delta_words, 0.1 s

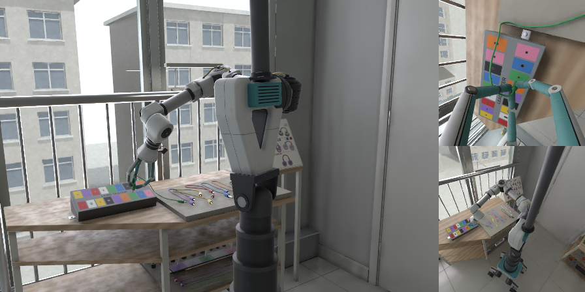R -355 422 1443, -46 84 30, 23 43 -87, 6, tips 0 -6 198, 14 8 199, -5 3 199. Base. Camera 533, 0 18 98, 100 1 0

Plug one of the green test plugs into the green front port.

R left 4 down 11 away 3 tipnear 1 cw 2 tipright 7 close 6t500512496i484490494m516492493 B500500500
